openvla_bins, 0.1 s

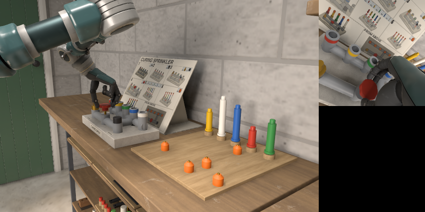R -200 -8 961, 0 97 22, 89 -10 44, 38, tips 15 20 124, 24 73 125, 6 73 125, -11 43 56, -22 42 51. Base. Camera 322, 0 -97 -23

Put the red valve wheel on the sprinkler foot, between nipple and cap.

128 131 129 128 128 128 61 128 128 128 128 128 128 128 128 128 128 128 128 128 128 128 128 128 128
